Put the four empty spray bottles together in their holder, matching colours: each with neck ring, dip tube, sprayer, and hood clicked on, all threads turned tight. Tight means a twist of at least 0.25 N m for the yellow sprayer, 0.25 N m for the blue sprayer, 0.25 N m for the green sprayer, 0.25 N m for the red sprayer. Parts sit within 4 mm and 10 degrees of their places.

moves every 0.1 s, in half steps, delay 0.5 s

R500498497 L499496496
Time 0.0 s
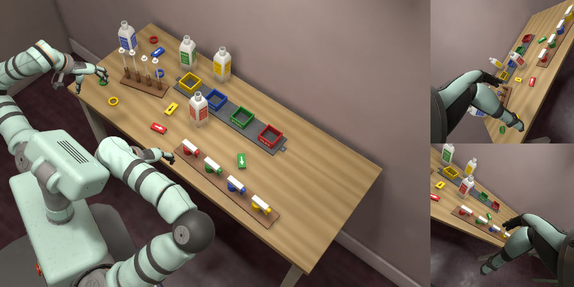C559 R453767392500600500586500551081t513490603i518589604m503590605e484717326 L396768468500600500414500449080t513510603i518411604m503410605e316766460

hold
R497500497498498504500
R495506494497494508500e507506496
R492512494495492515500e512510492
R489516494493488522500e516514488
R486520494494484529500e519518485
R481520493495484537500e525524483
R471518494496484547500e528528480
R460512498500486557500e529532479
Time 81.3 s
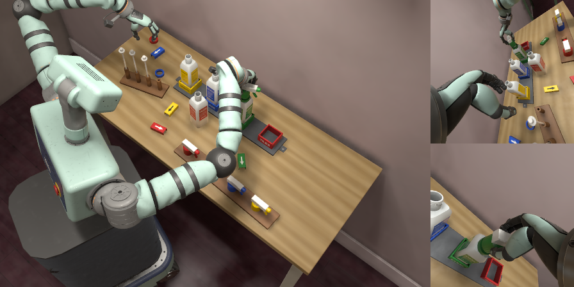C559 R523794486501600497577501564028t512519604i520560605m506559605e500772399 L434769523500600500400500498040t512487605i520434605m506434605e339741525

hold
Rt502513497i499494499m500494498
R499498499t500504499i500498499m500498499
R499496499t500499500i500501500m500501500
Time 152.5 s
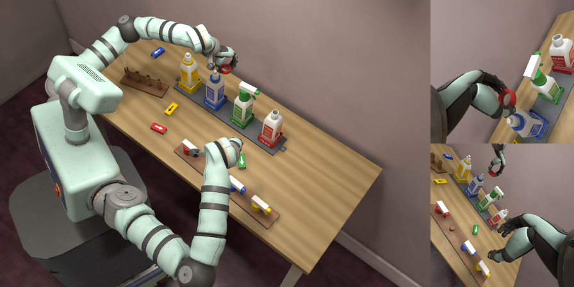C559 R508769402500600500548500588040t512513605i520565606m506566605e484749312 L505781499499600500414500449033t513484604i520438605m505438605e421757521

L496498504
hold
hold
hold
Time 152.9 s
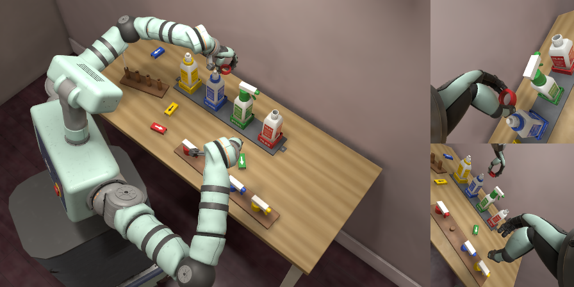C559 R508769402500600500548500588040t512513605i520565606m506566605e484749312 L505781499500600500414500449033t513484605i520438605m506437606e421758521

B501497500
B505488500
B510475500
B514463501
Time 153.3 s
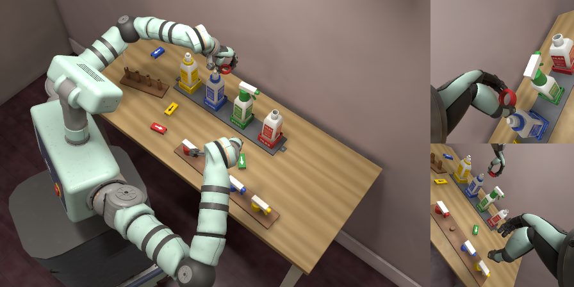C559 R508769402500600500548500588040t512513605i520565606m506566605e484749312 L505781499500600500414500449033t512484605i521438605m506437606e421758521

B518454501
B520447500
B521444500
B522444501
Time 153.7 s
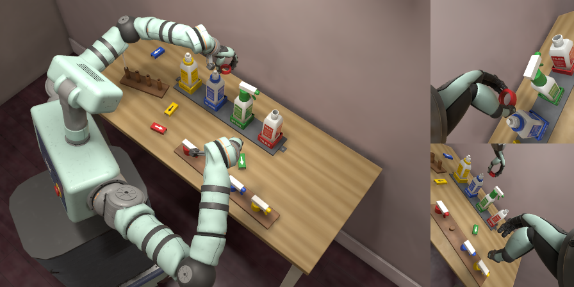C559 R508768401500600500548500587040t512513605i520565606m506566605e486749311 L506781499500600500414500449033t512484605i521438605m506437606e423758520

B521448501
B518454500
B514463500
Lt502490498m499507498 B509475500
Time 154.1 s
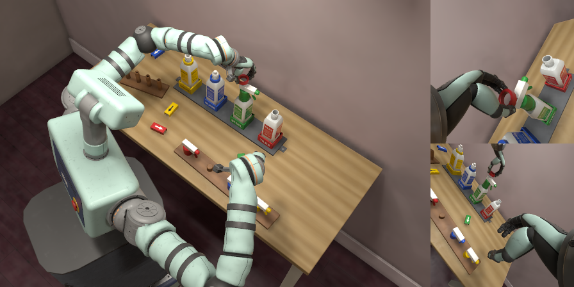C559 R526769388499600500548500588040t512513605i520565606m506566605e502749298 L523781485500600500414500449033t512484605i521438605m506437606e439758507

B504488500
hold
hold
hold
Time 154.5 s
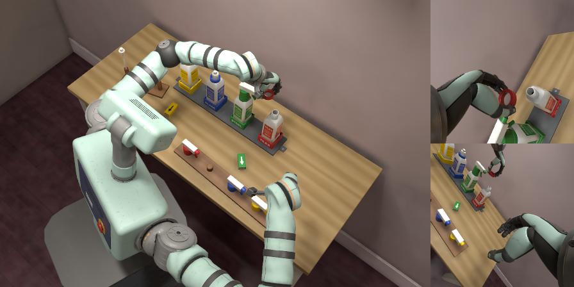C559 R546769372499600500548500588040t512513605i520565606m506566605e522749284 L543781470500600500414500448033t512484605i521438605m506437606e458758492

hold
hold
hold
Lt499490498m500506498
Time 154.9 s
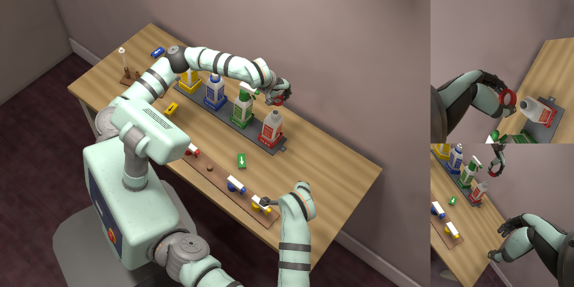C559 R551769368500600500548500588040t512513605i520565606m506566605e528749279 L548781465500600500414500448033t514484604i521438605m505438605e463758488

hold
hold
L499522499
L502546496
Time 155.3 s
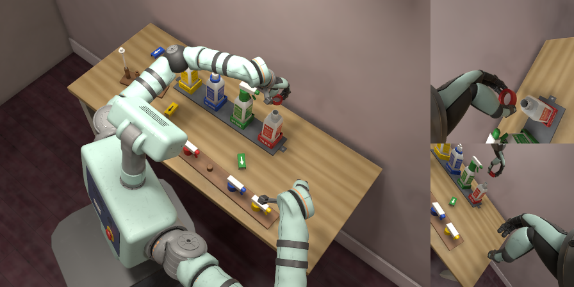C559 R551769368500600500548500588040t512513605i520565606m506566605e528749279 L548781466500600500414500448033t514484604i521438605m505438605e464758488

L502552496
L500544497
L497524500
L496506498
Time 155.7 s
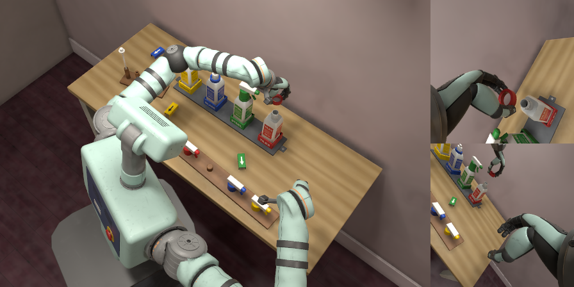C559 R551769368500600500548500588040t512513605i520565606m506566605e528749279 L548781466500600500414500448033t513484604i521438605m505438605e464758488

L496498498
hold
hold
hold
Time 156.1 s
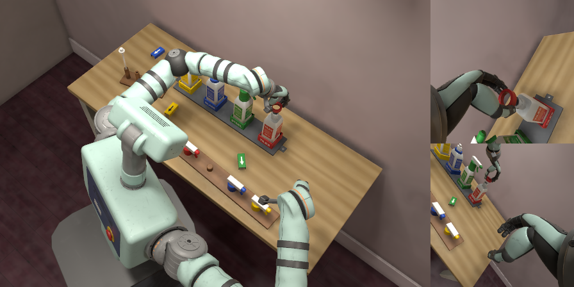C559 R551769368500600500548500588040t512513605i520565606m506566605e528749279 L549792465500600500414500448033t513484604i521438605m505438605e464764488

hold
L499504499
L499510499500500503500
L499514499
L497518500
L496524501
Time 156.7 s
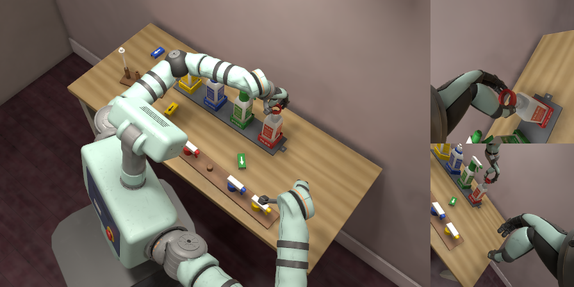C559 R551769368500600500548500588040t512513605i520565606m506566605e528749279 L548793465500600500414500448033t513484604i521438605m505438605e464764489

L496528501
L497526500
L497520500
L497510500
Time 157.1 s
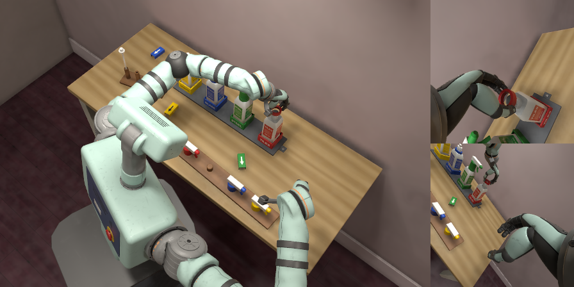C559 R551769368500600500548500588040t512513605i520565606m506566605e528749279 L549796465498600500414499448033t513484604i521438605m505438605e464765488

hold
hold
Lt500492499i499502500m500504499
L497498500t500497500i500501500m500501500
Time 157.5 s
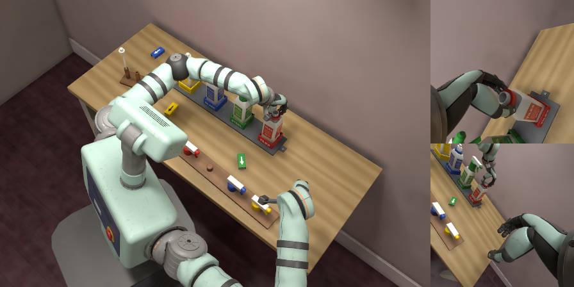C559 R551769368500600500548500588040t512513605i520565606m506566605e528749279 L549802465498600500414499448033t513484604i521438605m505438605e464769489

Lt500501500i500499500m500499500
Lt500501500m500499500
L497494500t500502500i500498500m500498500
L497488500t500502500i500497500m500498500
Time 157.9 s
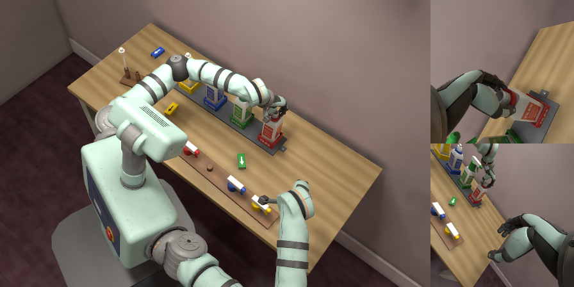C559 R551769368500600500548500588040t512513605i520565606m506566605e528749279 L549803465498600500414499448033t513484604i521438605m505438605e464770489

L496474501t500505500i500494500m500494500
L494458500t500510500i500489500m500489500
L491444492500502500500t500510500i500490500m500490500
L483440481500504500500
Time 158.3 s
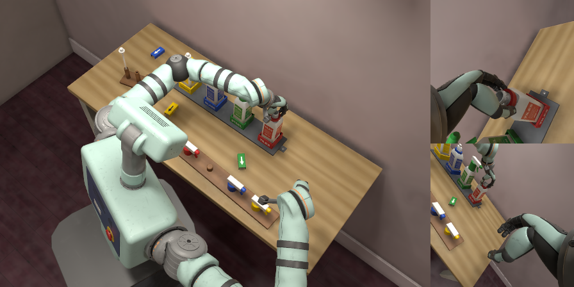C559 R551769368500600500548500588040t512513605i520565606m506566605e528749279 L549804465498600500414499448036t513486604i521437605m505436605e464770489

L466460456500504500500
L451486434500504500500
L445514426500506500500
L445534426500506500500
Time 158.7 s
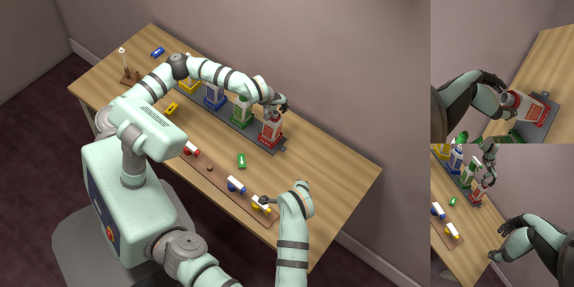C559 R551769368500600500548500588040t512513605i520565606m506566605e528749279 L549799464498600500414499448048t513491605i521430605m505430605e464767489

L445544426499506499500
L445548426
L445548426499504501500
L445546426499506501500e524518481
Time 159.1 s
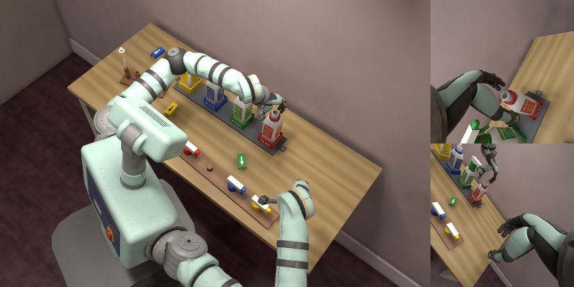C559 R551769368500600500548500588040t512513605i520565606m506566605e528749279 L542791455499600501413499451061t513498605i521424605m505424605e463761489

L446548428499506501500
L447548429499506501500
L451548434499506501500
L455550441
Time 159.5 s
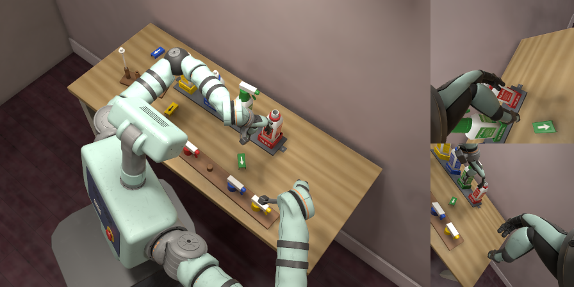C559 R551769368500600500548500588040t512513605i520565606m506566605e528749279 L531800439500600501411501454061t513498605i521424605m505424605e464762488

L467548457499504499500
L480542475
L488524489499502501500
hold
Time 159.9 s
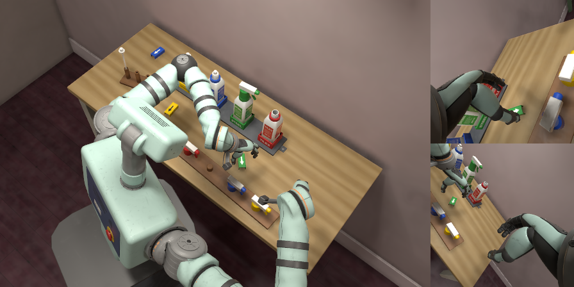C559 R551769368500600500548500588040t512513605i520565606m506566605e528749279 L519811423500600501409500458061t513498605i521424605m505424605e470764483

hold
hold
L499498501
hold
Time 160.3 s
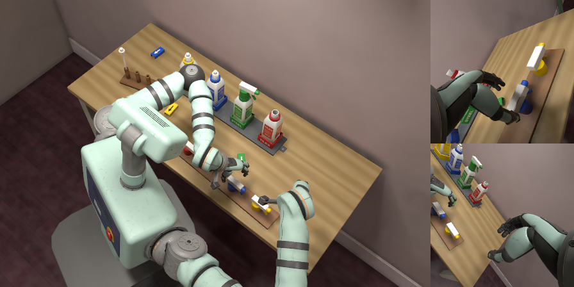C559 R551769368500600500548500588040t512513605i520565606m506566605e528749279 L512822413501600500408501461061t513498605i521424605m505424605e476769477

hold
hold
L497518500t500494500i499506500m500506500e499528501
L496540501t500489500i499512500m500511500e496546501
L497544503t500488500i500513500m500512500e496544501
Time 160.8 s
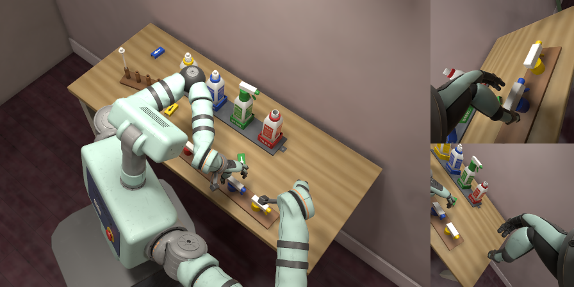C559 R551769368500600500548500588040t512513605i520565606m506566605e528749279 L512823413500600500408500461061t513498605i521424605m505424605e476770477

L499534501t500489500i500512500m500512500e496534498
L497522500t500490500i500505500m500505500
L496508498t500497500i500505500m500505500
Li500502500m500502500
Lt501493498i499505499m500505498
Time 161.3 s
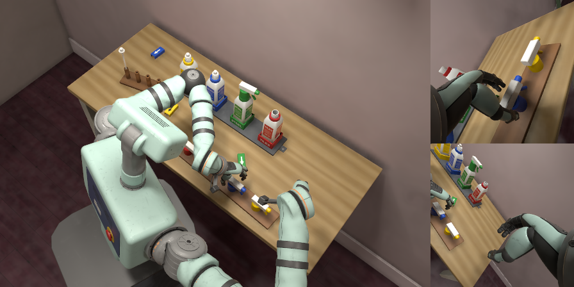C559 R551769368500600500548500588040t512513605i520565606m506566605e528749279 L512828413500600500408500461050t513493605i520430605m505429605e475775477

Lt501485496i499507498m500507497
L499496501t501483496i499507498m500508497
L499478501t501482496i499509498m500509498
L496456504501500499500t501483496
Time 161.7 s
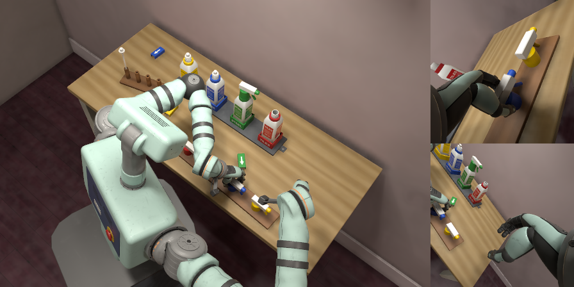C559 R551769368500600500548500588040t512513605i520565606m506566605e528749279 L512834413500600500408500461031t512483605i520440605m505439606e475779477

L493442519501496499500
L491436538500492500500m500509497
L487438563500488500500
L484444584500486500500
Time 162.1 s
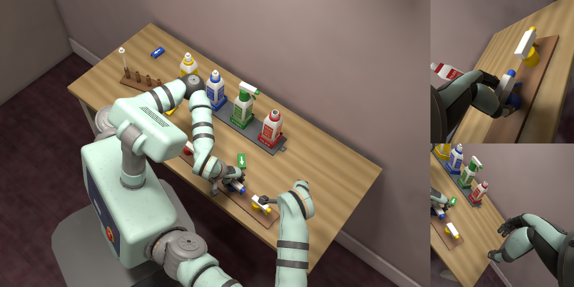C559 R551769368500600500548500588040t512513605i520565606m506566605e528749279 L512834413500600500408500461029t513482604i520441605m505441605e475779477

L482446594500486500500e423474567
L480448598500486500500
L482450600501486501500
L482450597501486501500
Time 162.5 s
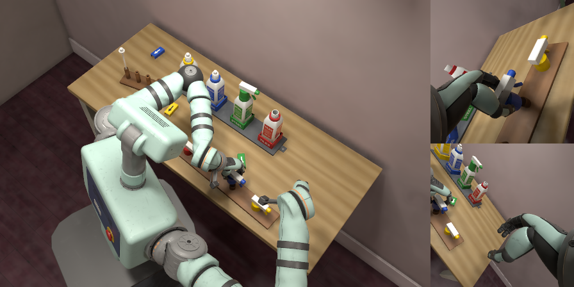C559 R551769368500600500548500588040t512513605i520565606m506566605e528749279 L511823417500600500409500459028t513483604i520442605m505441605e473770480

L482450597503486500500
L480450598501486499500
L482450597500486500500
L483450598501486501500
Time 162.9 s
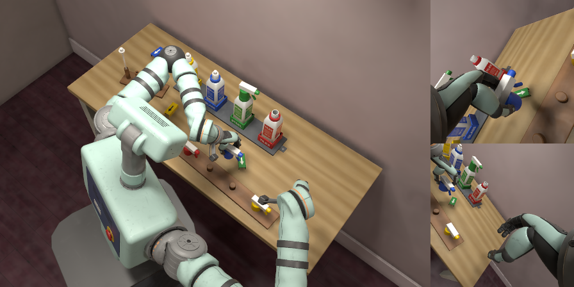C559 R551769369500600500548500588040t512513605i520565606m506566605e528749279 L508811437501600499414500449028t513483604i520442605m505441605e457762494

L482450597501484501500
L482450597501484499500
L482450597501486499500
L482452597500486500500
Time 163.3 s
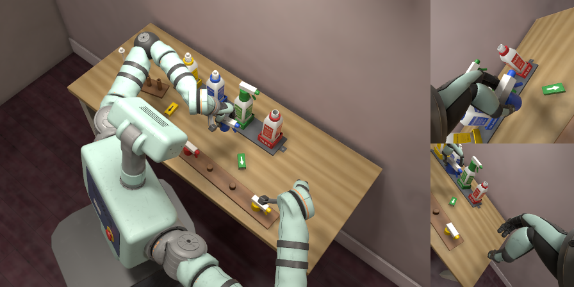C559 R551769368500600500548500588040t512513605i520565606m506566605e528749279 L504801459500600500420500441028t513483604i520442605m505441605e436756502

L482458597500486500500
L484468590503488500500
L486492569503490500500
L490514546503492500500
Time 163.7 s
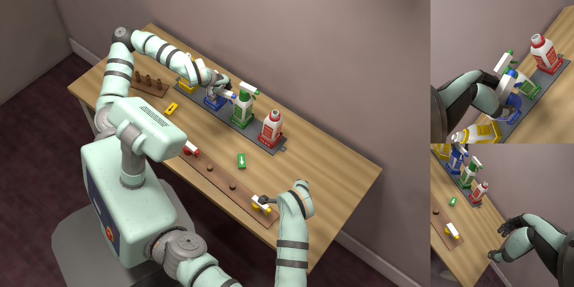C559 R551769369500600500548500588040t512513605i520565606m506566605e528749279 L501790481500600500427500432028t513483604i520442605m505441605e419752504

L494514524
L497502505501498499500
L497496497
hold
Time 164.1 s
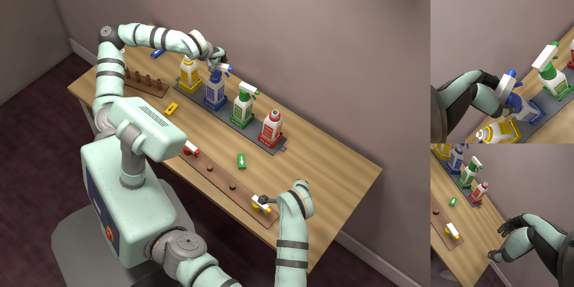C559 R551769369500600500548500588040t512513605i520565606m506566605e528749279 L497781502500600499434499425028t513483604i520442605m505441605e410751503

L499498499
hold
hold
hold
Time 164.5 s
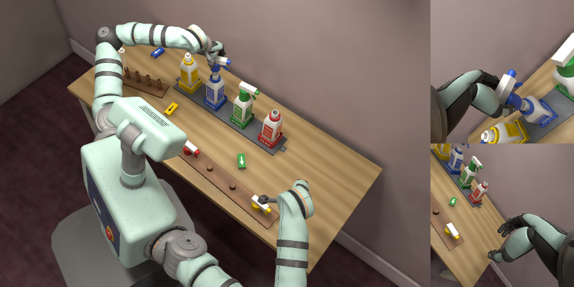C559 R551769369500600500548500588040t512513605i520565606m506566605e528749279 L496784509500600500437500423028t513483604i520442605m505441605e408752504

hold
hold
L499496496
hold
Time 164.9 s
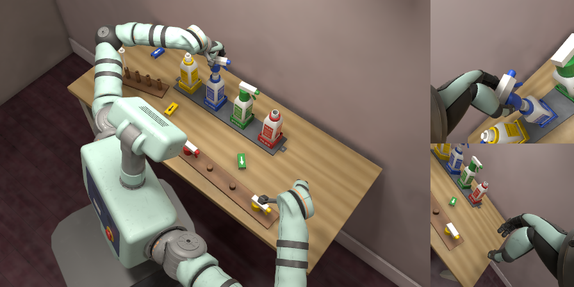C559 R551769369500600500548500588040t512513605i520565606m506566605e528749279 L496784508500600500437500423028t513483604i520442605m505441605e408752504

hold
L499496499
hold
L499498499
L499504499
L499510499
L499518499
L499522499
L499522499
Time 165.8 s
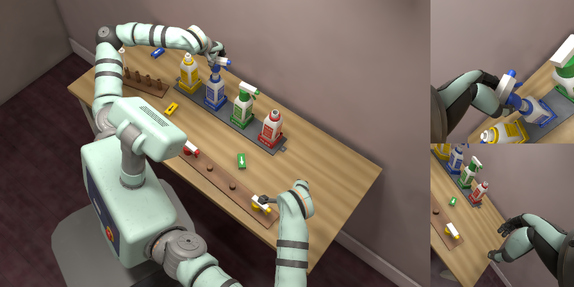C559 R551769369500600500548500588040t512513605i520565606m506566605e528749279 L497784508500600500437500423028t513483604i520442605m505441605e408752504

L499520499
L497516500
L496514498
L497510497
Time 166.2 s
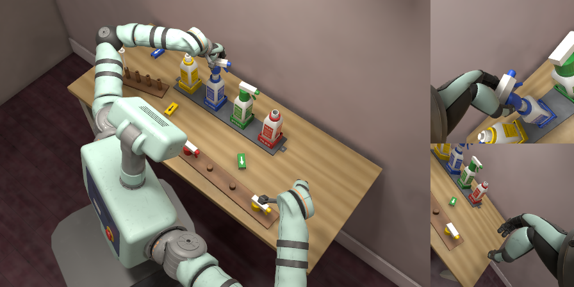C559 R551769369500600500548500588040t512513605i520565606m506566605e528749279 L497787508500600500437501422028t513483604i520442605m505441605e408752504

L499506499500502500500
L499502499500518500500
L499500499499540501500
L497500500499564501500
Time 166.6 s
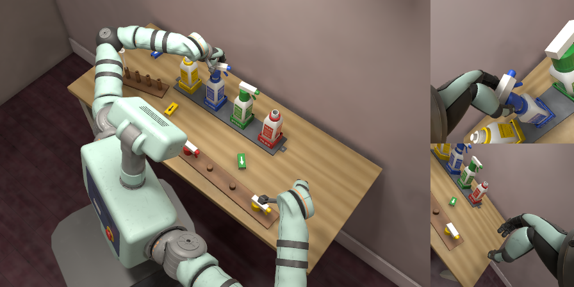C559 R551769369500600500548500588040t512513605i520565606m506566605e528749279 L497792508500600500437500423028t513483604i520442605m505441605e408754504

L497502500499584499500
L499500499499592499500
L497500500499588499500
L499500499499572499500
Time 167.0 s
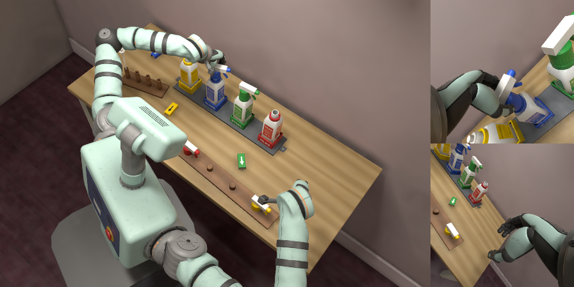C559 R551769368500600500548500588040t512513605i520565606m506566605e528749279 L497794508500600501433501426028t513483604i520442605m505441605e407755504

L499500499501554499500
L499500499501530499500
hold
hold
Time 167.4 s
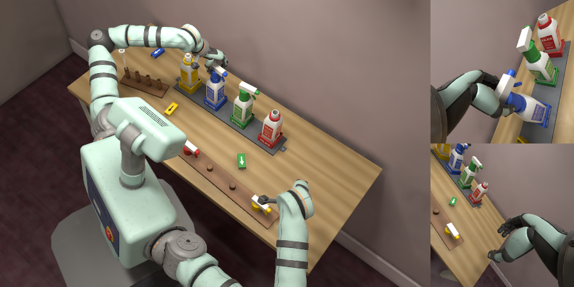C559 R551769368500600500548500588040t512513605i520565606m506566605e528749279 L497794508500600500403500475028t513483604i520442605m505441605e400755503

hold
Lt500487497i500506499m500506498
L499498499t500496500i500502500m500502500
Lt500501500i500499500m500499500
